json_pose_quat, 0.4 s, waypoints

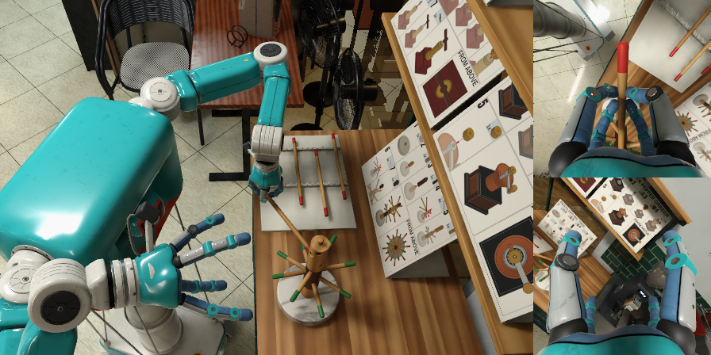R 421 -203 1489, 78 58 -24, 58 -81 -8, 126, tips 0 -73 123, 72 0 123, 0 72 123, -72 0 123. L 349 214 1073, 0 1 -100, -12 99 1, 14, tips 0 14 122, 13 0 123, 0 -14 122, -13 0 122. Base. Camera 543 -460 2054, -17 59 -79, 95 31 2
{"right": {"position": [0.421, -0.203, 1.489], "rotation": [0.216, -0.756, -0.216, -0.579], "gripper": 0.126, "thumb": [0.000, -0.073, 0.123], "index": [0.072, 0.000, 0.123], "middle": [0.000, 0.072, 0.123], "ring": [-0.072, 0.000, 0.123]}, "left": {"position": [0.349, 0.214, 1.073], "rotation": [0.001, -0.061, 0.998, 0.005], "gripper": 0.014, "thumb": [0.000, 0.014, 0.122], "index": [0.013, 0.000, 0.123], "middle": [0.000, -0.014, 0.122], "ring": [-0.013, 0.000, 0.122]}, "base": [0.000, 0.000, 0.000]}

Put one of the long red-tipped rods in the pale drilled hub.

{"right": {"position": [0.422, -0.203, 1.489]}, "left": {"position": [0.357, 0.207, 1.073], "rotation": [0.002, -0.061, 0.998, 0.004], "gripper": 0.000, "thumb": [0.001, 0.001, 0.115], "index": [-0.008, -0.001, 0.109], "middle": [0.003, 0.007, 0.109], "ring": [0.006, -0.001, 0.111]}}
